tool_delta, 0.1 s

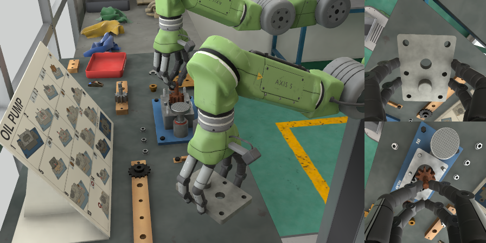R -34 473 947, 0 100 0, -79 0 -62, 4, tips 18 -9 146, 18 11 146, -18 4 146, -18 -6 146. L 51 498 537, 0 100 0, -74 0 -67, 78, tips 19 47 147, 18 -46 147, -18 -46 147, -18 47 147. Base. Camera 606, -1 54 84, 100 2 0

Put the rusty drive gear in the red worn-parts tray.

R495497478500500500496t500517492i500476488m500478487r500522488 L500500499500500500485t500475497i500537492m500542490r500455490 B500500500
